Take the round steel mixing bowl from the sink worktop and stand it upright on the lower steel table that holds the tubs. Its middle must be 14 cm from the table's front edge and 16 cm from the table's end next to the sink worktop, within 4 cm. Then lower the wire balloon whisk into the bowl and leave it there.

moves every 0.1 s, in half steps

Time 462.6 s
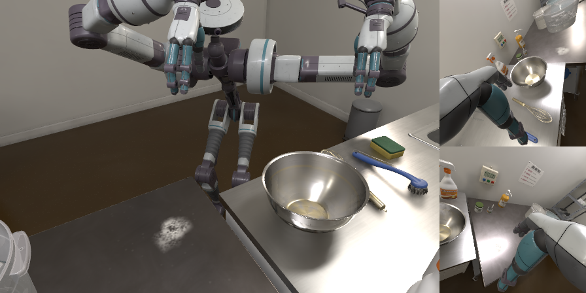C534 R479564430500600500473500404119t521486652i530630654m506630655e388547505 L596578449500600500527500596119t521514652i530370654m506370654e663601532

hold
R507506497498496500500t500503501i500497501m500496500
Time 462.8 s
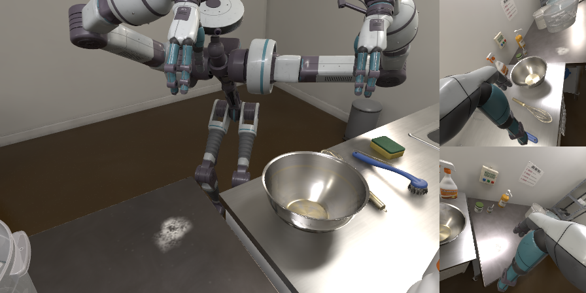C534 R479564430500600500473500404119t521486652i530630654m506630655e388547505 L596578449500600500527500596119t521514652i530370654m506370654e663601532

R519514495492488497500t500507501i500493501m500493500
R532524491488480496500t500510501i500490501m500490500
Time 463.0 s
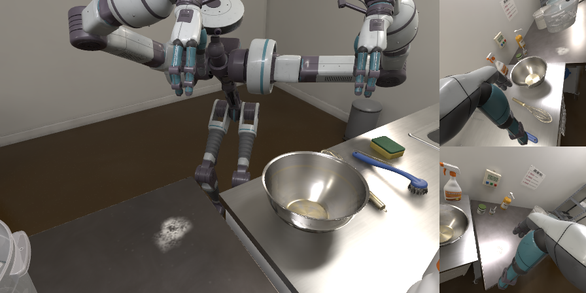C534 R481566429501600497479497402112t521491653i530624655m506625654e387548504 L596578449500600500527500596119t521514652i530370654m506370654e663601532

R542532488485472494500t500511500i500490500m500489500
R548536487481468493500t500510500i500490500m500489500
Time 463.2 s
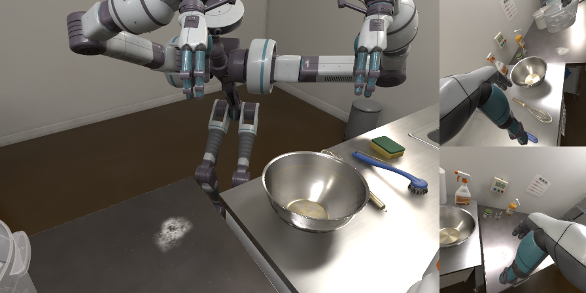C534 R486569427504600491489492401099t522498653i530617655m506618654e386552503 L596578449500600500527500596119t521514652i530370654m506370654e663601532

R551540485481468493500t500510500i500490500m500489500e480546487
R551540485481466491500t500511500i500489500m500489500e484544487
